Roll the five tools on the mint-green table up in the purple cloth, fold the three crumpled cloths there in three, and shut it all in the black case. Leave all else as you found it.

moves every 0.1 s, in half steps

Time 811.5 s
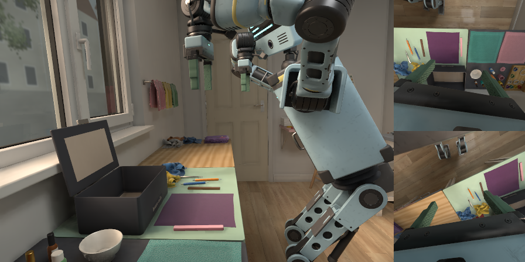C507 R555493518500600500468500405110e565459591 L504492416499600500469500405110e569457378

hold
Re494510498
Re482528495
Re476538491
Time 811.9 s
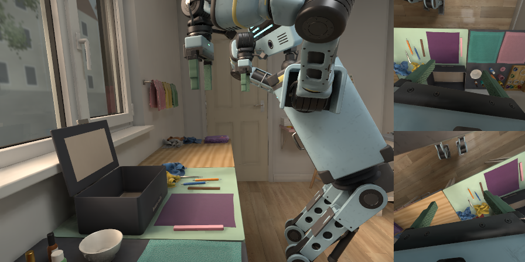C507 R556493518500600500468500405110e564462591 L504492416499600500469500405110e569457378

hold
hold
hold
hold
hold
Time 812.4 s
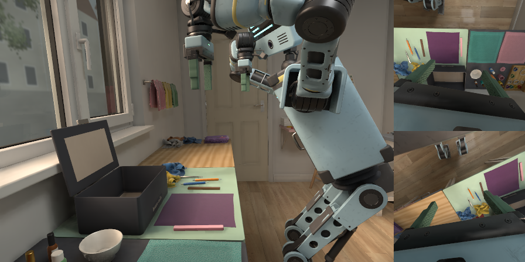C507 R555493518500600500468500405110e562465590 L504492416499600500469500405110e569457378

hold
B500501501
B500505502
B501510504
B501514506
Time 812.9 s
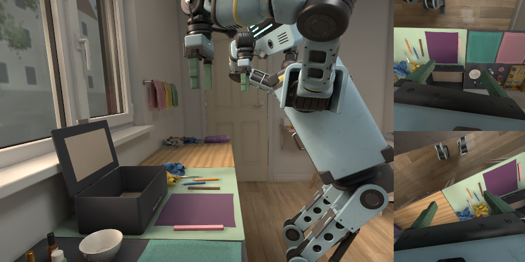C507 R555493516500600500469500405110e561465588 L504492414499600500470500405110e569457376

B502519508
B502523510
B502526511
B502529513
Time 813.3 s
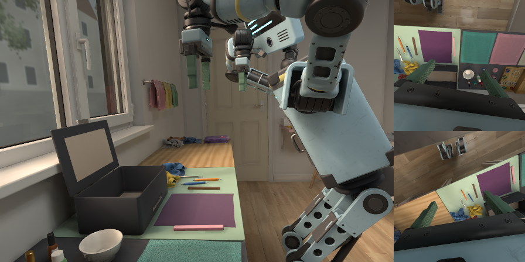C507 R550493503500600500472500404110e555465577 L503492400499600500473500404110e569457366

B502532514
B503534515
B503536515
B503537516
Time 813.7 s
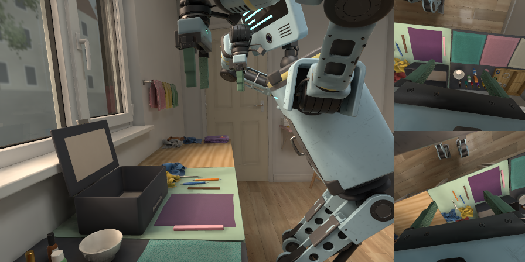C507 R544493486500600500476500403110e546465561 L501492380499600500477500403110e569457350

B502538517
B502538517
B503538516
B503537516
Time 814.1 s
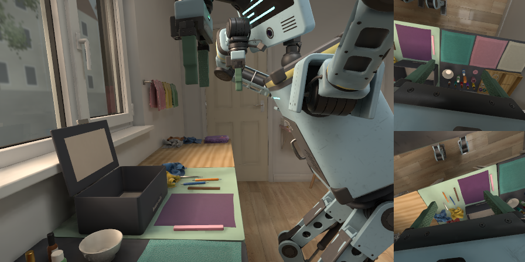C507 R539493466500600500481500402110e537465541 L502492359499600500482500402110e570457332

B503535515
B502533514
B502530513
B502527512
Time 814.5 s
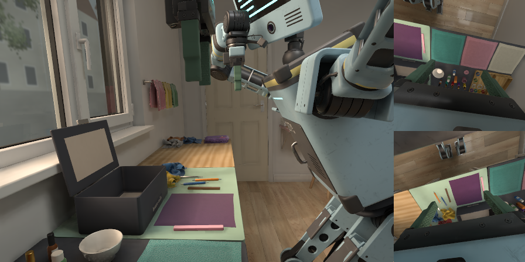C507 R535493449500600500485500401110e530465524 L502492340499600500486500401110e572457316

B502523511
B502520509
B501516507
B501511505
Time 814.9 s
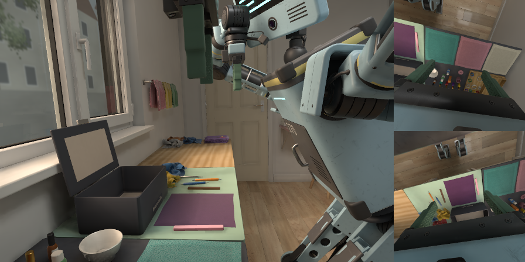C507 R533493439500600500488500401110e525465513 L503493330499600500489500401110e574457307

B500507503
hold
hold
hold
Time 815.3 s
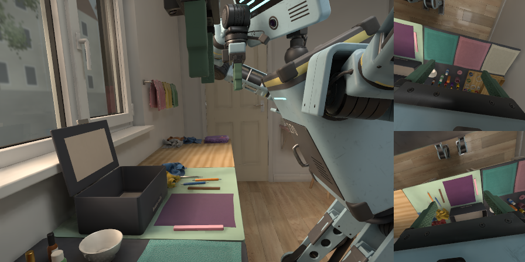C507 R533493438500600500488500401110e525465511 L504492329499600500489500401110e574457305

hold
R500500498498502498500
R502502494496504496500
R506504492492504492500
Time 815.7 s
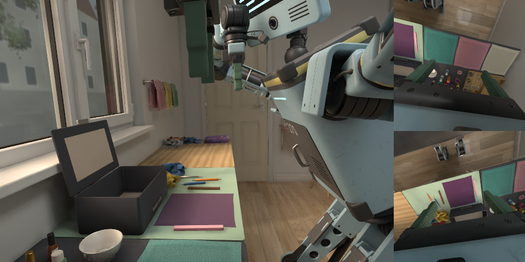C507 R533493438502600498486498401110e525465511 L503492329499600500489500401110e574457305

R508504490490506488500e498506508
R508502488487510486500e499508516
R507502486483512483500e497514518
R509502482481514479500e495520520
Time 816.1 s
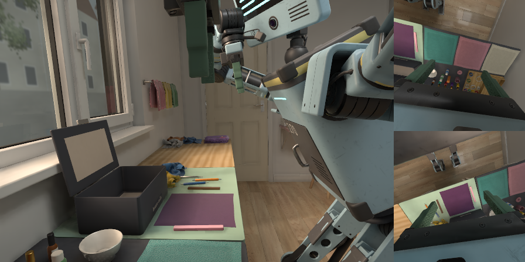C507 R535494435513598486478489403110e524468514 L504492329499600500489500401110e574457305

R511500480479518475500e495522522
R513496476477520473500e495524524
R515490473475524469500e495528528
R515484473475526463500e495532530
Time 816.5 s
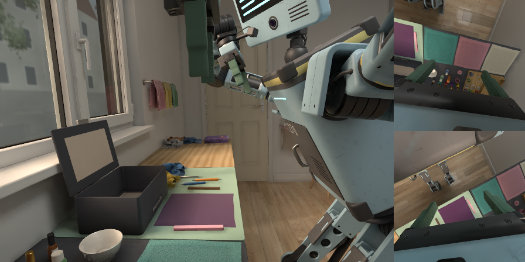C507 R538493430527591469462480409110e523472519 L503492329499600500489500401110e574457305

R515480471474528457500e495536530
R517474469474530451500e497534530
R519466471476534445500e499534532
R517456473480536437500e499536532
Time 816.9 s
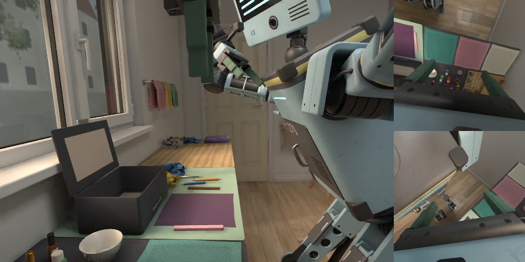C507 R542486423548566442433485427110e522479525 L503492329499600500489500401110e574457305

R517448475483536429500e499538526
R513442478485536420500e501538526
R503436480489534412500e503536528
R489430484494534402500e505534528
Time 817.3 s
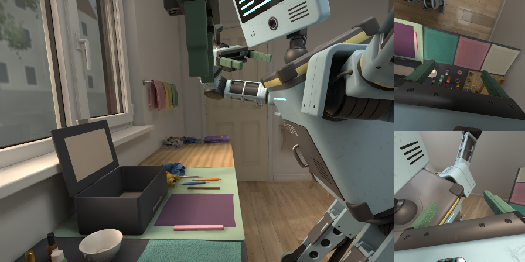C507 R543473418558525423419527448110e523487531 L503492329499600500489500401110e574458305

R472434487498534396500e505540526
R454440492500532392500e507542528
R436452496504530388500
R416466501506528384500
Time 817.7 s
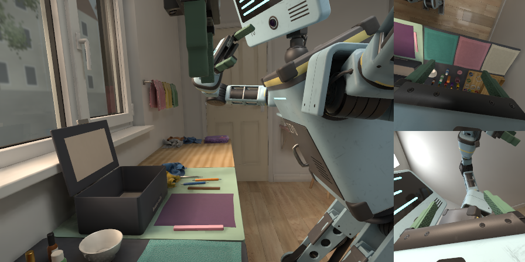C507 R532461417541484410456583465110e524495537 L503492329499600500489500401110e574457305

R402486506506526380500
R392508510508524378500
R388534514507524374500
R389560518507524376500
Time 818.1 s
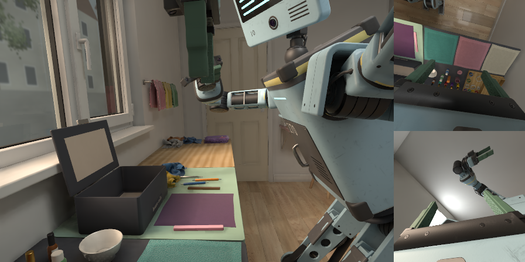C507 R512463419505468405525592470110e527504543 L503492329499600500489500401110e574457305

R391588526510526378500
R397606536510528384500
R404618548510532394500e523534529
R412624559511538406500e525534527
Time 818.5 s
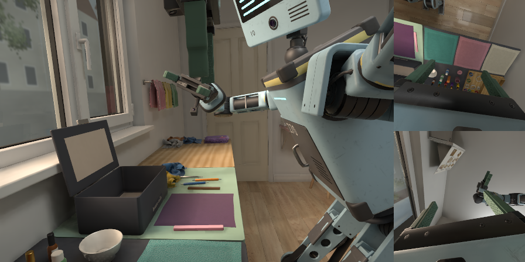C507 R487488428460492409584537460110e532511549 L503493329499600500489500401110e574458305

R421626573515542417500e527528529
R431624587517544427500e527522527
R445626596520542435500e529520531
R460622604520542439500e529516529
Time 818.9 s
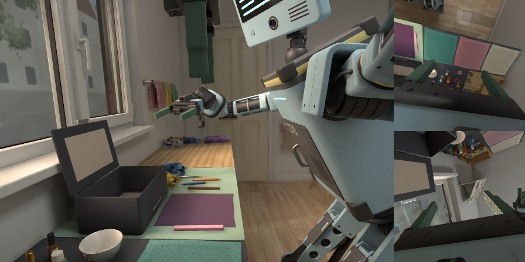C507 R475512445440525424579503439110e538517555 L503493329499600500489500401110e574458305

R476618607520542441500e531516529
R492612608522540445500e529514525
R508606606522536447500e529512523
R522600603520534447500e529510523
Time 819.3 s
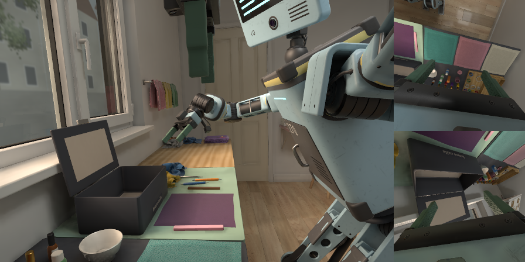C507 R474539470441564451551483416110e545520561 L503492329499600500489500401110e574457305

R534590601520532451500e527508521
R543580594520530453500e525508519
R549568588520528455500e525508517
R551558582519526459500e522506513
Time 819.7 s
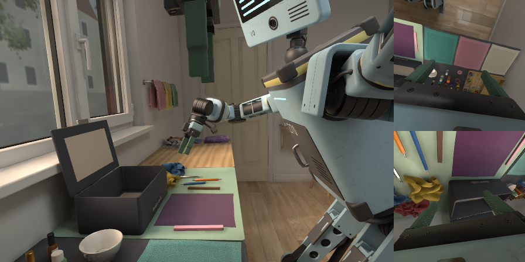C507 R483555490459587473525482405110e551522565 L503492329499600500489500401110e574457305

R555550576519522461500e523504515
R555542570517520465500e521504513
R552534562515518467500e518502511
R550526554515516471500e516502509
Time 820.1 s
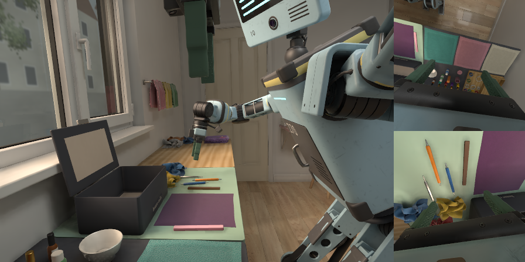C507 R495564505479597488507489401110e556523569 L503492329499600500489500401110e574457305

R546520548513514474500e514502507
R542516541511510478500e512502508
R535512535511508482500e510502506
R531508529509508484500
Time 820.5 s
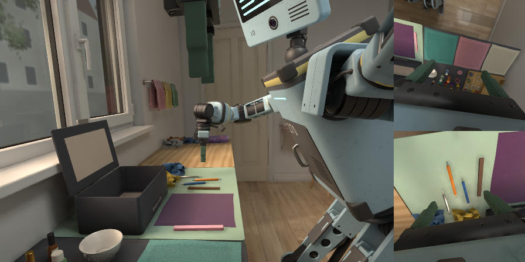C507 R503567513493600496499496400110e559523570 L503493329499600500489500401110e574457305

R525504521506506488500
R517504515504504492500
R508502510504502494500
R504502504
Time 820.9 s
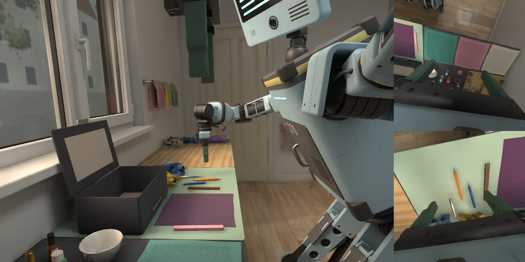C507 R507568516500600500496500400110e560523571 L503492329499600500489500401110e574457305

hold
hold
hold
R498512500500500500490
R498528500500500500470
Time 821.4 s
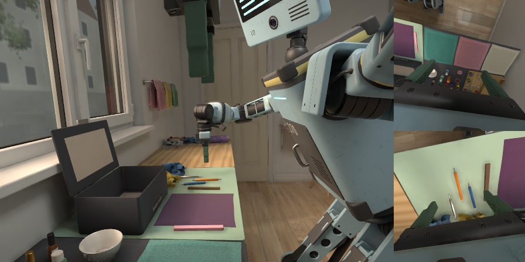C507 R507569516500600500496500400104e560523571 L503492329499600500489500401110e574457305

R498546502
R498556502500500502467
R498564502
R498566502500500500475
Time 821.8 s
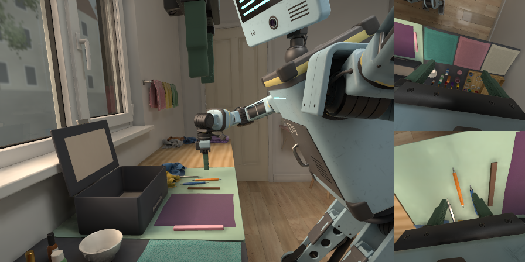C507 R506578517500600500496500400059e562528570 L503492329499600500489500401110e574457305

R496562504
R496554502498500500491
R498540502
R500526502500500502500
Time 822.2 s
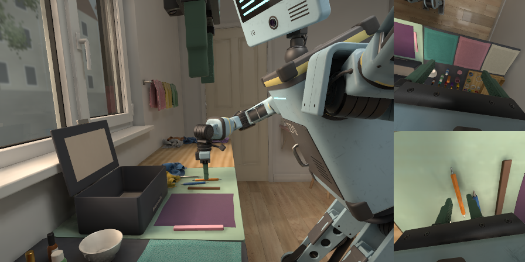C507 R506592517500600500496500400034e563532569 L503492329499600500489500401110e574457305

R500512500
hold
hold
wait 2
R500502500
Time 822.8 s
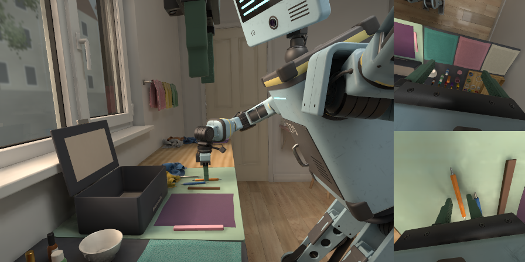C507 R506593517499600500496500400034e563533569 L503492329499600500489500401110e574457305

R500504500
R500506500
R500506500
R500506500
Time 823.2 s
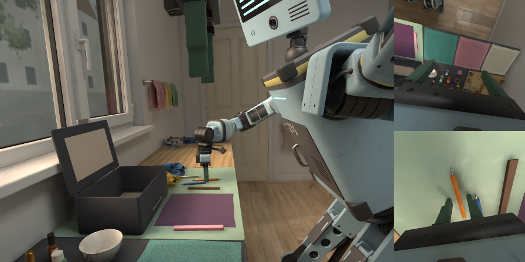C507 R505594517499600500496500400034e563533569 L503492329499600500489500401110e574457305

R500504500
R500504500
R500504500
R500504500
R500500500
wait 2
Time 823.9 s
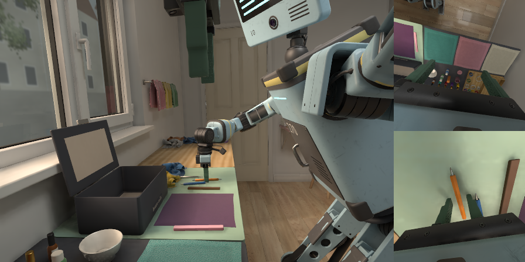C507 R506595517500600500496500400034e563533568 L503492329499600500489500401110e574457305

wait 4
R500498498500500500466
hold
hold
hold
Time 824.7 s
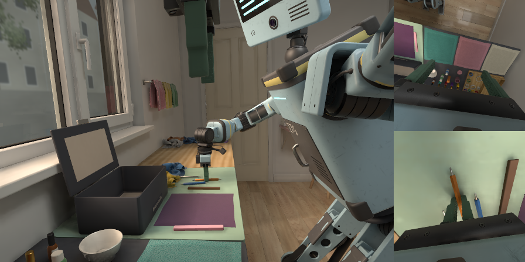C507 R506595517499600500496500400012e563533568 L503492329499600500489500401110e574457305

hold
hold
R500480498500496500500
R500458494500492500500
R498448490500486498500
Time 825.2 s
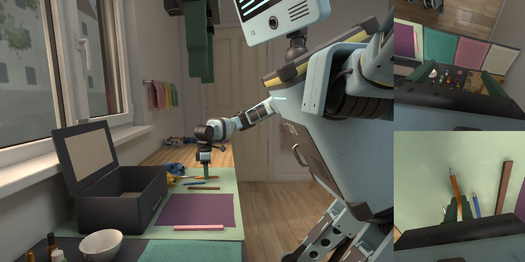C507 R506590516499600500499500400011e563532569 L503492329499600500489500401110e574457305

R497454482500480498500
R497464470500474500500
R499476460500468500500
R500484452500466500500
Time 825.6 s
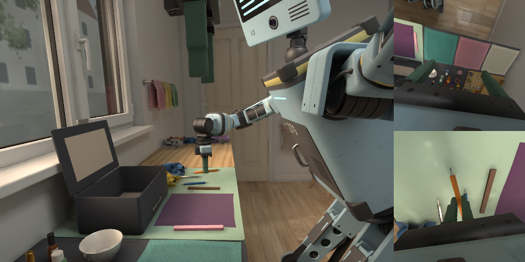C507 R505582511500600500517500402011e558530567 L503492329499600500489500401110e574457305

R498486442500464500500
R498488436500464500500
R498490434500466500500
R500492432500466500500
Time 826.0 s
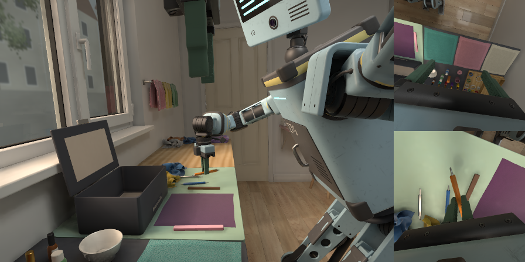C507 R505580497500600500542500409011e550532560 L503492329499600500489500401110e574457305

R500494432500466500500e456502458
R500496434500464500500e458500457
R498498438500464500500e462502457
R498500440500466500500e466504457
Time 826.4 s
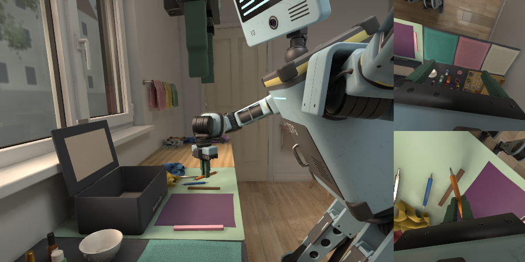C507 R504579483500600500565500424011e541533551 L503492329499600500489500401110e574457305

R498502440498466500500e468502455
R500504440498466500500
R498506440500466500500
R498510440500464500500
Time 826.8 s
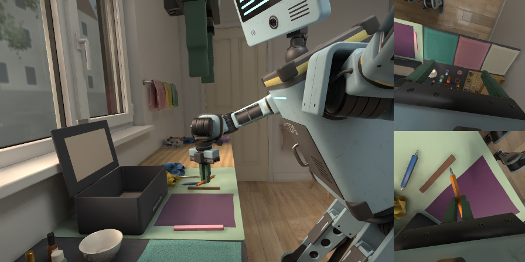C507 R504580470500600500582500443011e534534541 L503492329499600500489500401110e574457305

R498512440500464500500
R498514444500466500500
R498518448500466500500
R498522454498466500500
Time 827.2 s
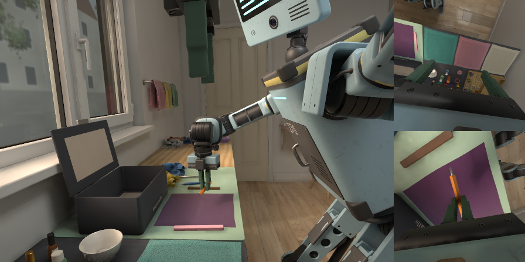C507 R503583458500600500594500466011e529535530 L503492329499600500489500401110e574457305

R498524458498466500500
R499532466500472500500
R497540474500482502500
R497540486500490500500
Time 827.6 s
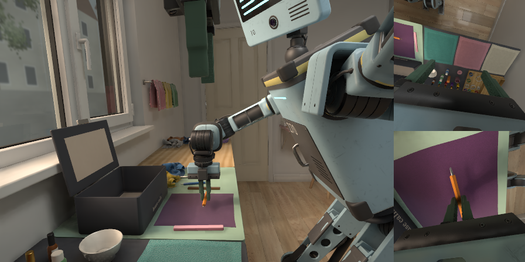C507 R503590451500600500599500486011e528537524 L503492329499600500489500401110e574457305

R500532492500494500500
R500518496
hold
hold
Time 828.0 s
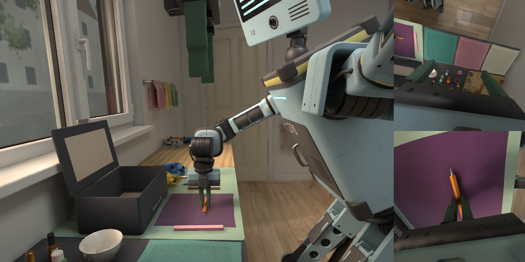C507 R503594450500600500599500489011e528539522 L503492329499600500489500401110e574457305

hold
R500500502500500500510
R500500500500500500506
R500500500
hold
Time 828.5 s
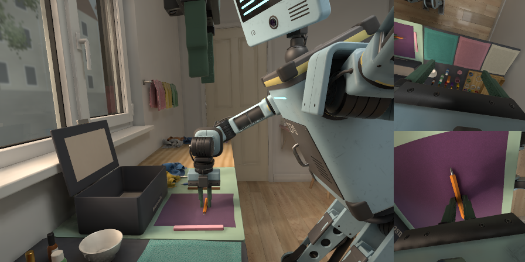C507 R503594450500600500599500489017e528539522 L503492329499600500489500401110e574457305

hold
hold
R500480502500502500500
R502462506498506500504
R500458512498514500500
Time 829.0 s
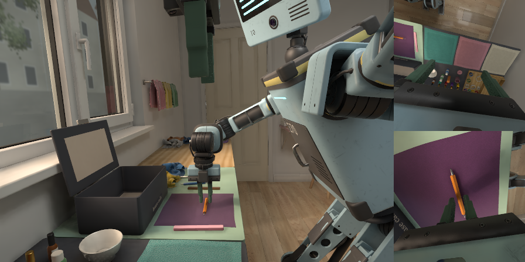C507 R503589450500600499599500485021e528537523 L503492329499600500489500401110e574457305

R499464518500522500500
R497472528500528500500e501486524
R495478536500532500504
R494484544500532500500
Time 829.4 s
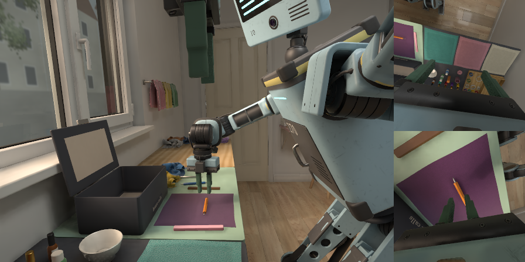C507 R502583457500600499594500465025e529535529 L503492329499600500489500401110e574457305

R490486550500534498500
R488488556500534498500
R488490558502534500503
R488494558502532500500
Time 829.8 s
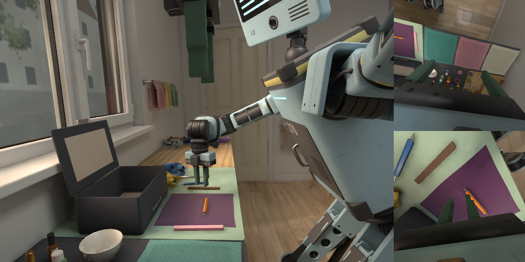C507 R500581469500600500582500442028e532534538 L503492329499600500489500401110e574457305

R486494557500532500500
R486496557500534500500
R486498555500534500500
R488502552500534500500
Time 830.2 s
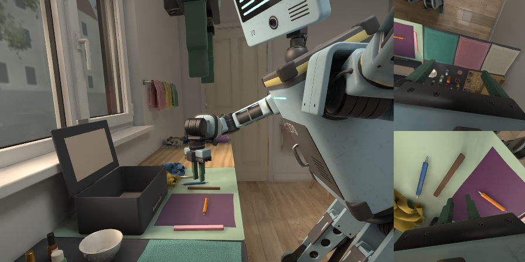C507 R497580481500600499565500424028e537534546 L503492329499600500489500401110e574457305

R488502550500534500503
R486504553500532500500
R484506553500532500500e517492527
R484510553502534500500e517492525
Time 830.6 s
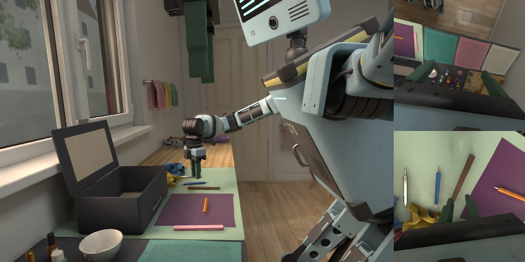C507 R494581492500600499544499410028e542533552 L503493329499600500489500401110e574457305

R484510553502534500500
R484512549500532500500
R488518544500532500500
R491520538500534500500
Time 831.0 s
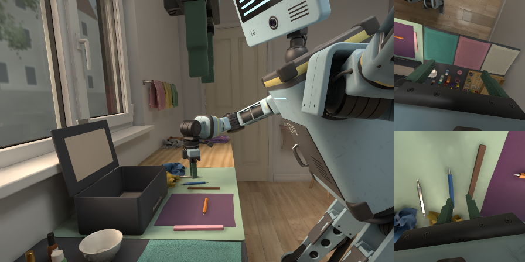C507 R491584502500600500520500402031e546533556 L503492329499600500489500401110e574457305

R495522532500532500500
R497532522500524500500
R500540512500516500500
R502538506500508500500
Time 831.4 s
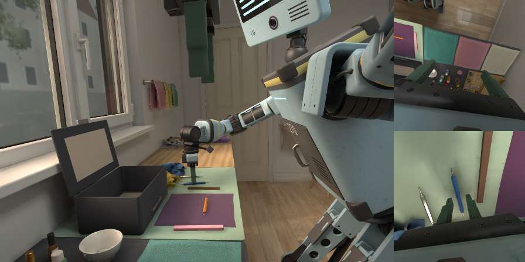C507 R491591507500600499504499400031e549536557 L503492329499600500489500401110e574457305

R500532504500504500500
R500520502
hold
hold
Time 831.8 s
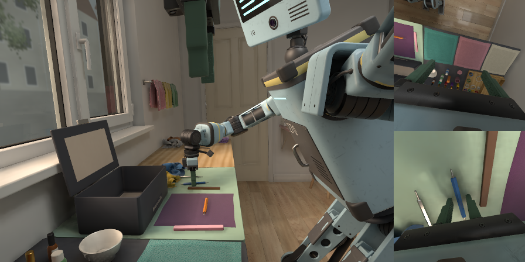C507 R491595507500600499503499400031e550537557 L503492329499600500489500401110e574457305

R500500500500500500469
hold
hold
hold
